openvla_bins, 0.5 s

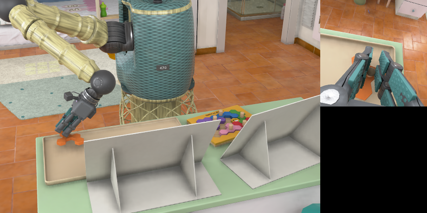R -348 79 1490, -65 70 28, -14 -47 87, 15. Camera 853, -2 -88 -47

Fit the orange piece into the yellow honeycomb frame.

187 107 123 128 64 94 33
